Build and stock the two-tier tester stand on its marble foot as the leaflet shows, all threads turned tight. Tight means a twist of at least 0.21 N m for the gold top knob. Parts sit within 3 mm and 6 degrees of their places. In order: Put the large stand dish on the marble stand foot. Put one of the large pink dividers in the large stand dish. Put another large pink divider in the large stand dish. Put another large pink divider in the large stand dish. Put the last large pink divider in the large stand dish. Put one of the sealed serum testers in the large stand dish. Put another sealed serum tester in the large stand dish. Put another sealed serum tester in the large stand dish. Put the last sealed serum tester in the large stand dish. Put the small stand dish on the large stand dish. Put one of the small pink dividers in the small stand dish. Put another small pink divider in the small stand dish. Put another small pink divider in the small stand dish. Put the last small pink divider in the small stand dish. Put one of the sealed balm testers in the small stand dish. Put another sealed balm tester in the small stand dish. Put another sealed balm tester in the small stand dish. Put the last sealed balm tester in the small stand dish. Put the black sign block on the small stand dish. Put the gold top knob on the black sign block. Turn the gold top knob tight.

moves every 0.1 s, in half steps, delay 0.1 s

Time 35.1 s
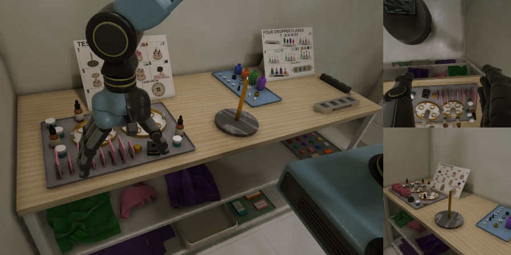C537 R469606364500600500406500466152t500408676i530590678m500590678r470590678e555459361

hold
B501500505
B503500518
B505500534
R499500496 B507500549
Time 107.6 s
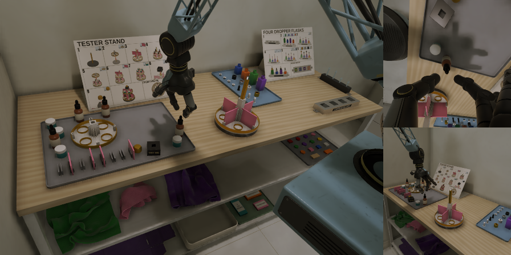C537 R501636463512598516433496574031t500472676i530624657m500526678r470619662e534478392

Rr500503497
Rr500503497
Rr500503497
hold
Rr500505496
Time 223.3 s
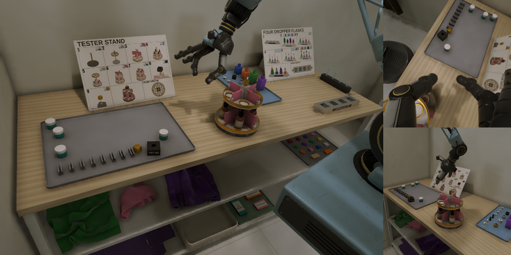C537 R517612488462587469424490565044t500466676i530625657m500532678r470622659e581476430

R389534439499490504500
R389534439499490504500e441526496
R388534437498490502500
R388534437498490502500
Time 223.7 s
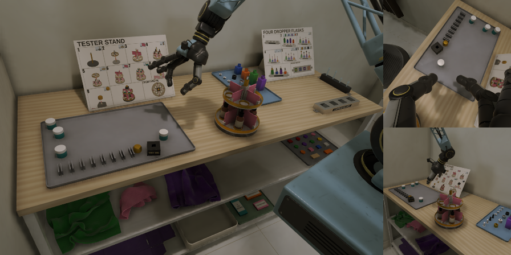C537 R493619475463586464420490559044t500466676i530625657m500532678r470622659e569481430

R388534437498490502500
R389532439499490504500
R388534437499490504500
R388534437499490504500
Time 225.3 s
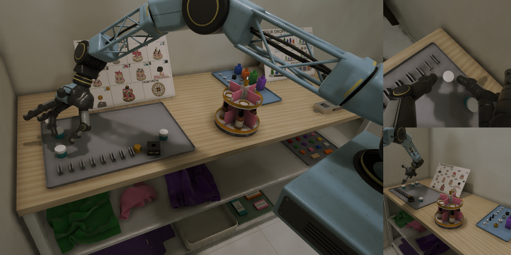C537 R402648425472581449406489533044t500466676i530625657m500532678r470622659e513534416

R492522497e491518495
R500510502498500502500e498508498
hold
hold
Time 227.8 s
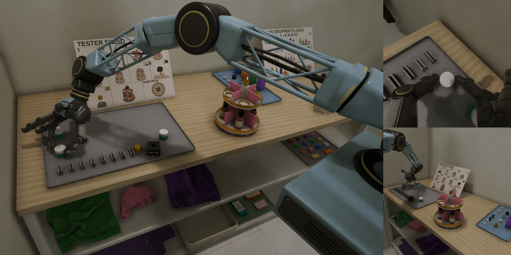C537 R400659424471581448406488533033t500471676i530625657m500527678r470621660e510546415

Rt500513496i500493506m500480493r500496503
Rt500514495i500492506m500479492r500494505
Rt500515495i500492506m500479492r500495504
Ri500492506r500496503
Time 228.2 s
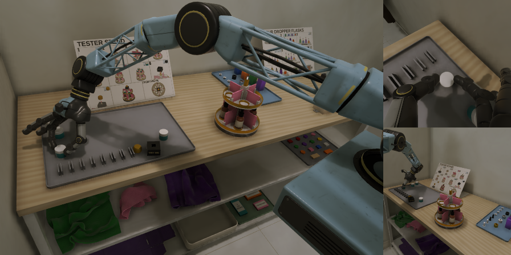C537 R400660424471581448406488533029t500472676i530618662m500524678r470614666e510546415

Ri500492505r500496502
Ri500492505r500497502
R500490500i500492505r500498501
R500474500i500492505r500495503
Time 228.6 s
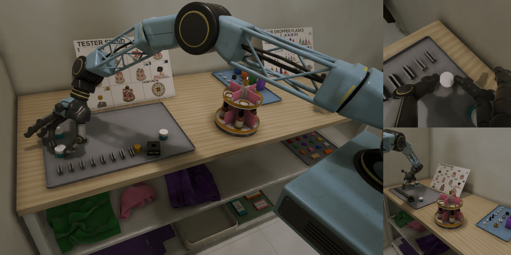C537 R400660424471581448406488533029t500472675i530608669m500525677r470609670e510546415

R509452505502498500500i500492505r500495503
R522430513i500493504r500495503
R549426530500498500500
R582442549500496500500
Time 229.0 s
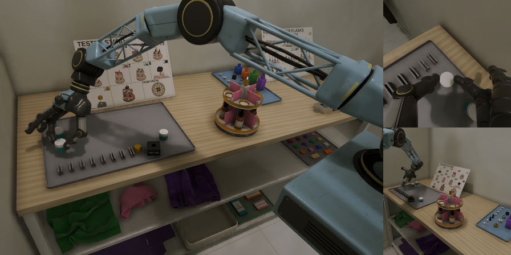C537 R402651425472581449406488532029t500472675i530599675m500525677r470604672e512538415

R604458564500494500500
R610462568498492498500
R612464565498492498500e557442534
R612466565500494498500
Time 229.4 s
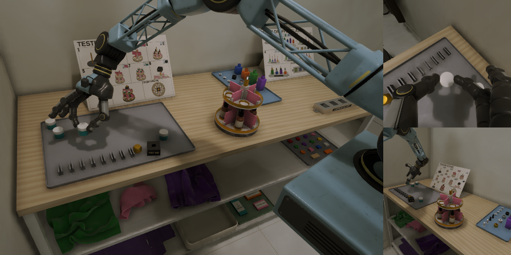C537 R421640437473581448405487529029t500472675i530597676m500525677r470603673e524522423

R610464568500494498500
R613462569500492498500
R613464569500492498500
R612464567500494498500
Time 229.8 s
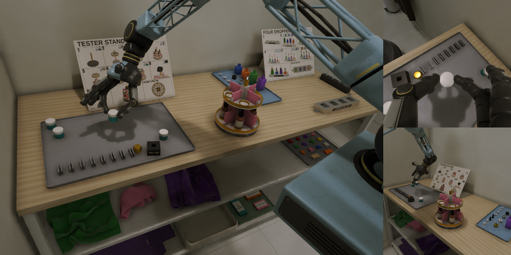C537 R444633450475581447404487525029t500472675i530597676m500525677r470603673e537510430

R610464568500494498500
R610464568498492498500
R610466568498492498500e551476519
R610466568500494498500
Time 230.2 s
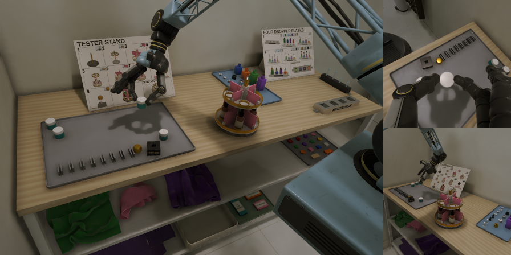C537 R468625463477581446403487521029t500472675i530597676m500525677r470603673e550502435

R610464566500494498500
R612464567500494498500
R613464569500494498500
R610464568500494498500
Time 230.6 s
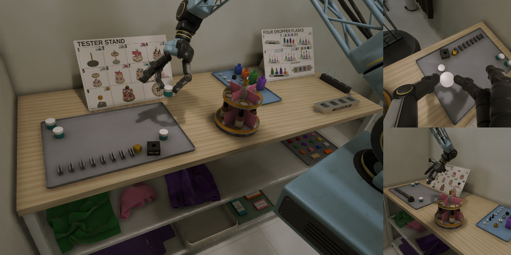C537 R491618477480581445402487517029t500472675i530597676m500525677r470603673e562496439

R610464566500492498500
R610466566500492498500
R610466568500494498500e543500518
R610464568500494498500e541502519
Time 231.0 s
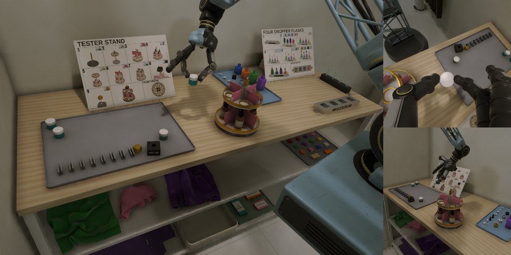C537 R514611490483582445402488513029t500472675i530597676m500525677r470603673e574494442

R610468564500494498500e543506520
R608474562500494498500e543510522
R604490552e541514523
R597508541500496498500e537514521
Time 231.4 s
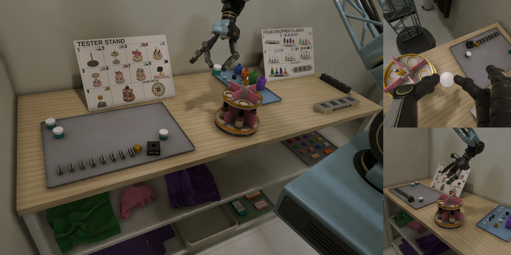C537 R537604504485582444401488509029t500472675i530597676m500525677r470603673e583494446

R588526526e533516520
R579538515500496500500e529516518
R568548507
R555550501
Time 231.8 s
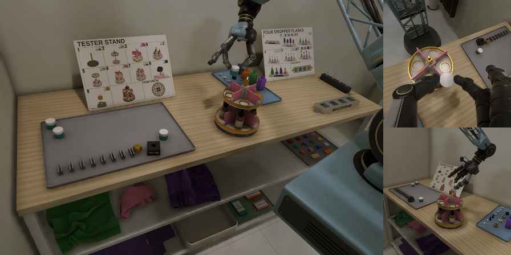C537 R556608510487582444401488507029t500472675i530597676m500525677r470603673e591497450

R540546496
R527534494
R516520496
hold
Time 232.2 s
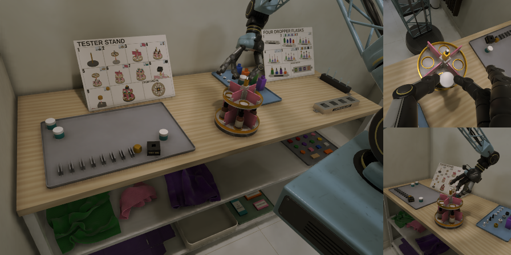C537 R566618509487581444401488506029t500472675i530597676m500525677r470603673e595500452

hold
hold
hold
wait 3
R500508498498500498500
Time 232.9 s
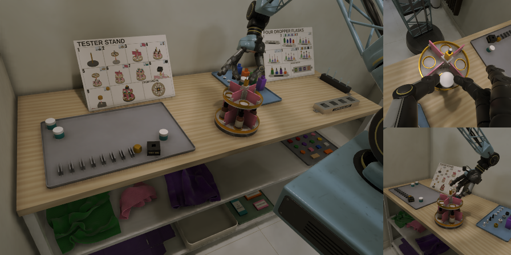C537 R566619509487582444401488506029t500472675i530597676m500525677r470603673e595500453

R499516496497500496500
R497524496497500496500
R500524498497500496500
R500520500
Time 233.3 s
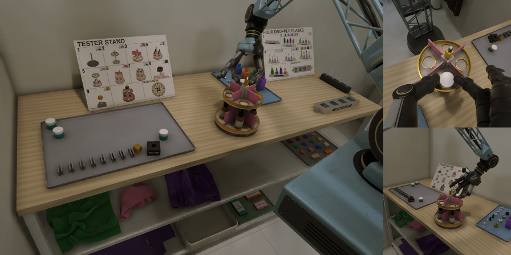C537 R566622509489581442401491506029t500472675i530597676m500525677r470603673e594502454

R500514500500500500500
R500512498
R500510500
R500506500
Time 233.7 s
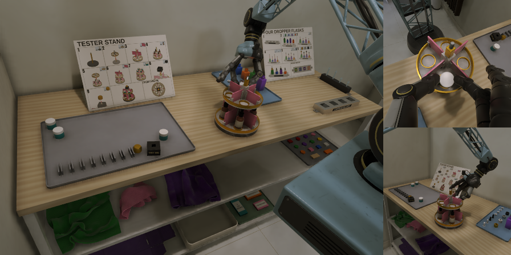C537 R566625509489581442401491506029t500472675i530597676m500525677r470603673e593504455

R500502500
hold
hold
hold
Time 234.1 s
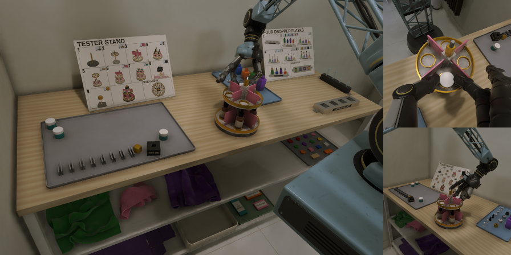C537 R566626509489581442401491506029t500472675i530597676m500524677r470603673e593505455

hold
Rt500508498m500489497
Rt500499500m500499500
Rm500501500
Rt500499500
Rm500501500
Rt500499500
Rt500497500m500502500
Rm500502500
hold
Ri500513492m500502500r500511493
Ri500517490r500513491
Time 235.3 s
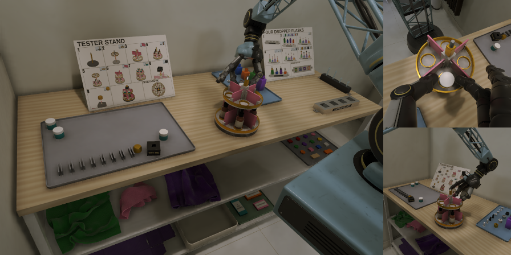C537 R566626509489581442401491506038t500468676i530597676m500529678r470603673e593505455

Ri500516490r500512492
Ri500509494r500507494
Ri500504497
Rr500502498
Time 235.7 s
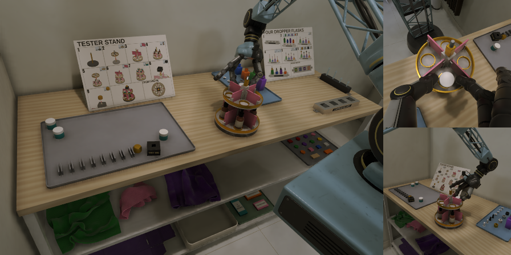C537 R566626509489581442401491506039t500468676i530614666m500530678r470617664e593505455

R501492504t500498500i500504497m500502500r500505496
R501476510i500506495r500509492
R492458517i500507494r500508493
R477444521r500509492
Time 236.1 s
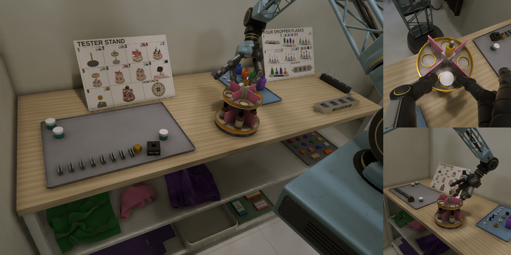C537 R566624510489581442401491506042t500466676i530618662m500531678r470616664e593505455

R450434517i500504497r500507494
R418430507500502500500r500507494
R399454484500504500500i500501499
R395500454498508502500
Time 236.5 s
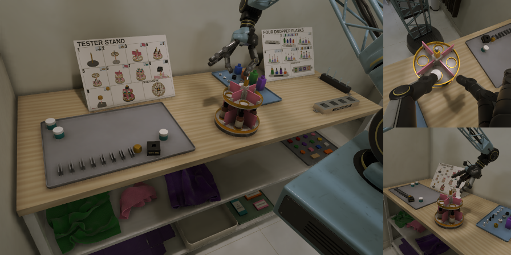C537 R557611513489581442401491507043t500466676i530625657m500532678r470621660e590502453

R402540431498510502500
R406554422500512502500i500504497e459482477
R408558418500512502500i500503497e456484476
R410558418500512502500i500503497
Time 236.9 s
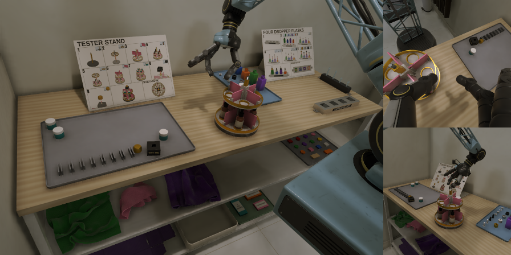C537 R535616501485581443401490513043t500466676i530622660m500532678r470625657e581499449

R412560419500510502500
R412560419501510504500
R412560419501512504500
R410560420500512502500
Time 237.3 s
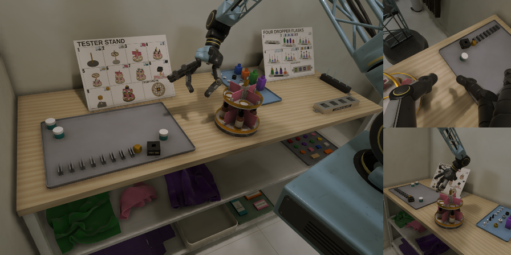C537 R516628485480580444403490521043t500466676i530624657m500532678r470625657e573498445

R410558420502512502500
R410558420502512502500e453512484
R421556426503510504500e456514486
R435554440503510504500
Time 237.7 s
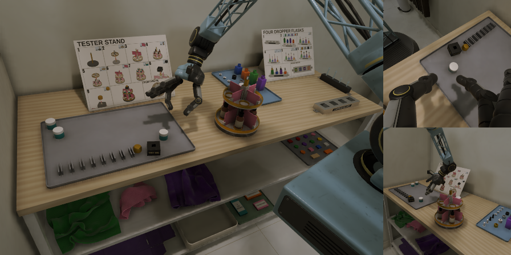C537 R497641468474580446405489529043t500466676i530624657m500532678r470625657e564501443

R456548460
R479536481
R493524495500502500500
hold
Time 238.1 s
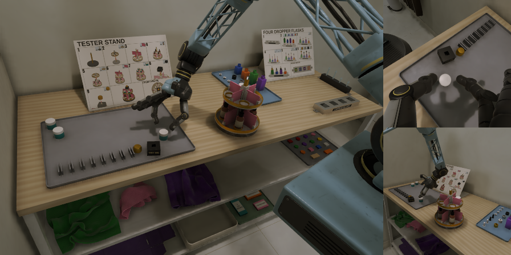C537 R487651459471580448406488532043t500466676i530624657m500532678r470625657e557506442

hold
hold
hold
hold
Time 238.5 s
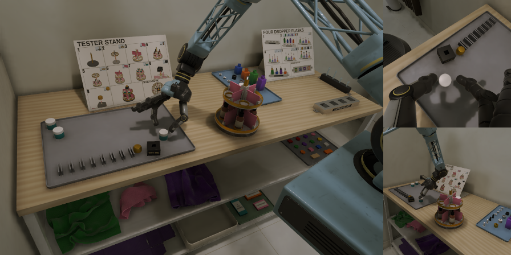C537 R486652459471580448406488533043t500466676i530624657m500532678r470625657e557506443

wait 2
R502510500
R502522500500500502500
R502530502
R502530502
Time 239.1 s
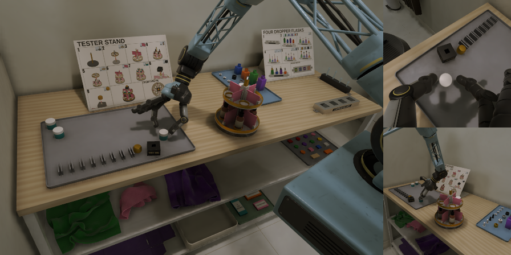C537 R486655459470580448407487533043t500466676i530624657m500532678r470625657e557508444

R502526500500498500500
R500518500
R500508500500500500500
R500502500
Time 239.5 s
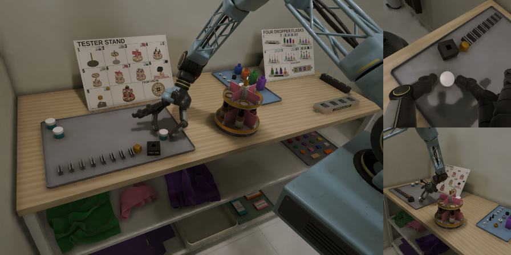C537 R487660459471580448406487532043t500466676i530624657m500532678r470625657e557512446

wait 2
Rt500503500m500497500
Rt500505500m500495500
hold
Rt500505500m500495500
Rt500505500m500495500
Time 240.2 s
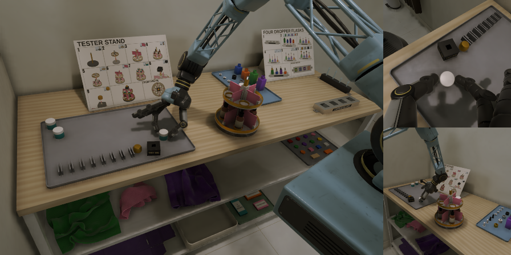C537 R487660459471580448406487533036t500469676i530624657m500528678r470625657e557512446

Rt500501500m500499500
Rt500504499i500498502m500492498r500499501
Rt500509497i500493506m500484494r500495504
Rt500514495m500478491r500491508
Ri500492506m500479492
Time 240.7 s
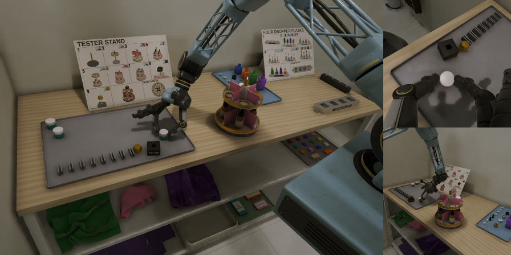C537 R487660459471580448406487533030t500471676i530622659m500525678r470623658e557512446

Rt500515495i500492506r500492506
Ri500492506r500492506
Ri500492505r500492506
Ri500492505r500492505
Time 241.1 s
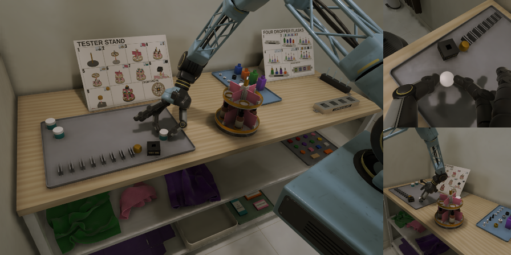C537 R487660459471580448406487533029t500472675i530613667m500524677r470613667e557512446

Ri500492505r500496502
R500490500i500492505
R500474500i500492504r500496502
R508448503500504500500i500495502r500494503
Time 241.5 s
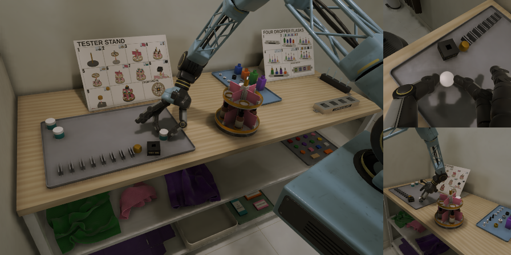C537 R487659459471580448406487533029t500472675i530603673m500524677r470606671e557512446

R523422507500508500500i500497501r500493504
R553412515500520500500i500497501r500495503e553416474
R586418524500532500500i500497501r500496502e575410475
R609428531498540500500
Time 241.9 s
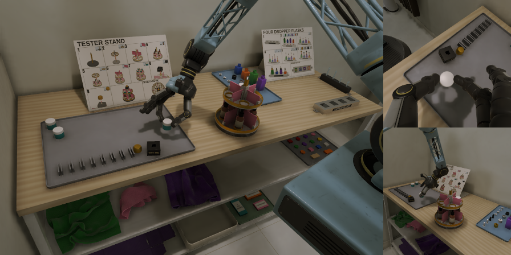C537 R492645460467580450409487539029t500472675i530597675m500524677r470600675e563499441

R616430534498544500500
R616430532498544498500
R613430531498544498500r500498500
R614430533498542498500
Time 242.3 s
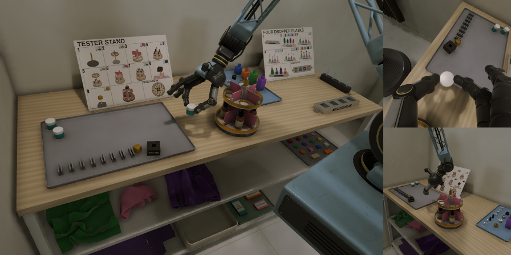C537 R515630467453580463426487566029t500472675i530595676m500524677r470597676e583481435

R614430535500542498500
R614430533500544498500e560436439
R613430529498544498500e554442436
R611432531498544498500e549448435
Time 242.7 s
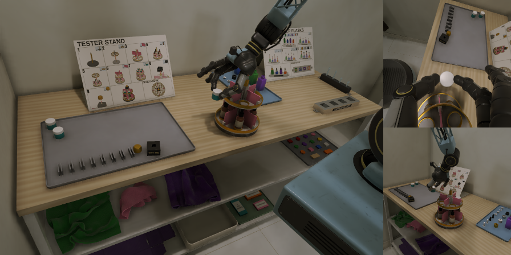C537 R538615474444581480450487586029t500472675i530595676m500524677r470595676e599467424

R612432533498542500500
R612434533498542500500
R612440533498542498500
R600468535500540498500
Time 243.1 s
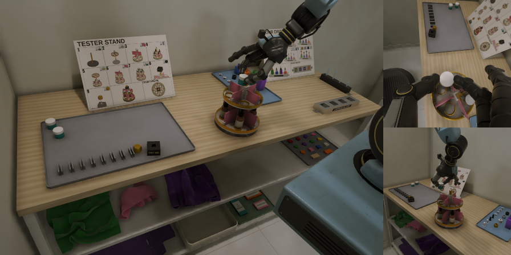C537 R562601481440580497480489597029t500472675i530595676m500524677r470595676e609456410

R582510537500534498500
R556546537500524500500
R530566530500512500500
R511570521500506500500
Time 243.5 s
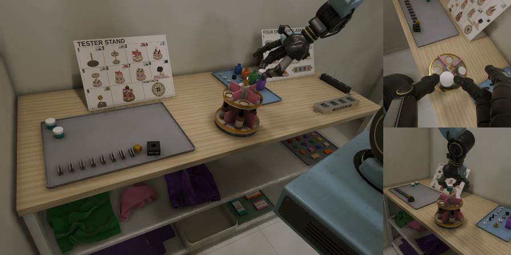C537 R580601489442581511504489599029t500472675i530595676m500524677r470595676e615455408

R502570516
R498560512
R499546508
R499526504
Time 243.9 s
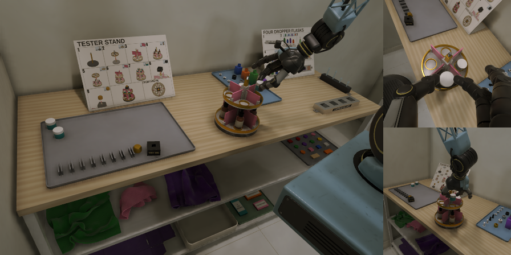C537 R581615493442581512507490599029t500472675i530595676m500524677r470595676e617463420

R500510500
hold
hold
hold
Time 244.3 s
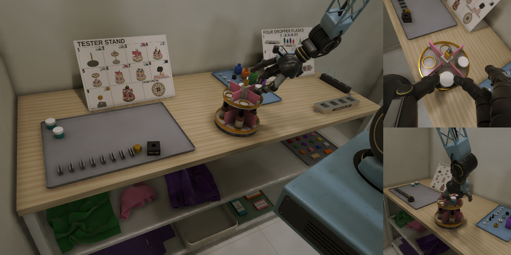C537 R581619493442581513507489599029t500472675i530595676m500524677r470595676e618465423

hold
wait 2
R498508500
R494518501
R494522501498498502500
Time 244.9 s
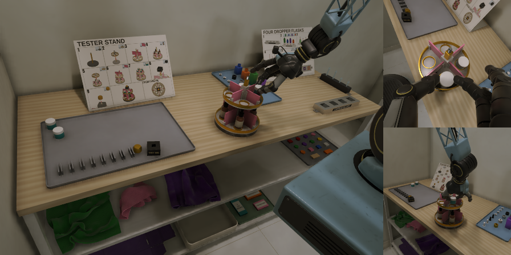C537 R581620493442581513507489599029t500472675i530595676m500524677r470595676e618465423

R498522500
R500518500
R500514500
R500512500
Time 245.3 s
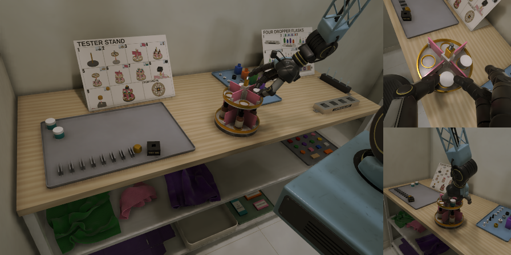C537 R580624493441580512506490599029t500472675i530595676m500524677r470595676e619468427

R500512500
hold
hold
hold
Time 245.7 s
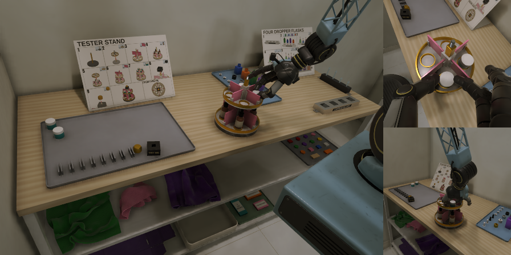C537 R580626493441580512506490599029t500472675i530595676m500524677r470595676e619470428

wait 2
Rt500508498m500490498
Rt500499500m500499500
Rm500500499
Rt500499500m500500499
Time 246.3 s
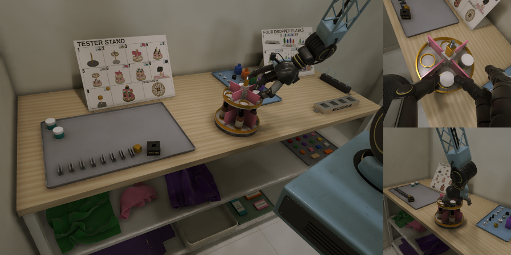C537 R580626493441580512506490599031t500472676i530595676m500525678r470595676e619470428

Rt500499500m500500499
Ri500502499m500501500r500502499
Rt500497500m500503500
hold
Ri500503499r500503499
Ri500514493r500515492
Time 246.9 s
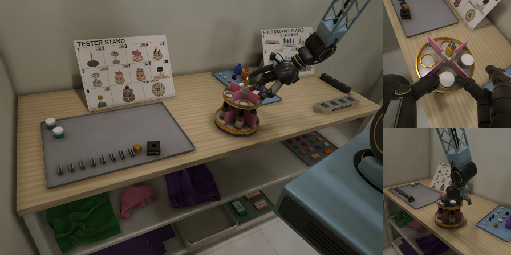C537 R580626493441580512506490599037t500468676i530596675m500528677r470596675e619470428

Ri500517490m500501501r500520488
Ri500516490r500517489
Ri500511493
hold
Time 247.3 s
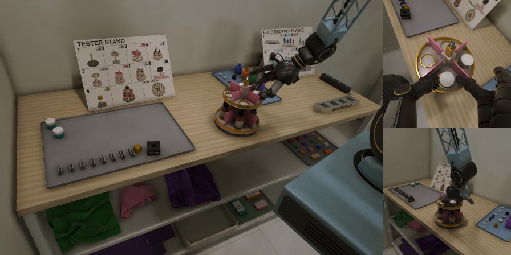C537 R580626493441580512506490599040t500467676i530612667m500530678r470614665e619470428

hold
R508486499t500498500i500500499m500502500
R516468498
R518446487i500502498r500503498
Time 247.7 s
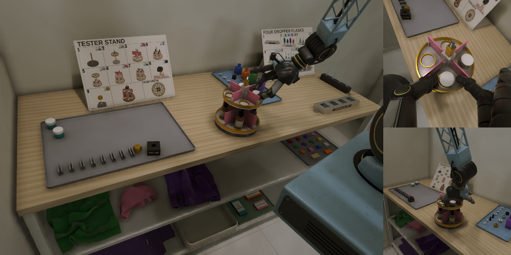C537 R581625493441580512506490599040t500467676i530618663m500530678r470617662e619469428

R518430473i500503497r500505497
R512412454i500505496r500505496
R502404439r500503497
R465422434500498498500r500502498
